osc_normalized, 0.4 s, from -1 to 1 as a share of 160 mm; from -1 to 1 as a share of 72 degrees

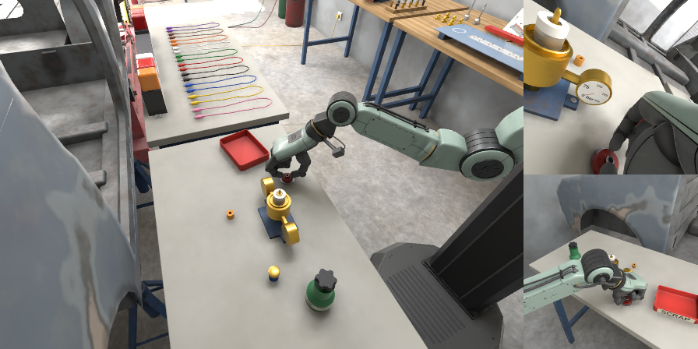R 572 -388 13, 0 0 -100, 90 -44 0, 9, tips 22 35 129, 24 74 131, 8 53 81, -13 50 73. Camera 879 115 642, -28 -63 -73, -91 41 0

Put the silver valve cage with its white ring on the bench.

[0.000, -0.001, 0.068, 0.000, 0.000, 0.000, 0.76, -0.001, -0.016, -0.006, -0.006, 0.030, -0.006, 0.000, -0.002, 0.043, 0.000, -0.011, 0.036]
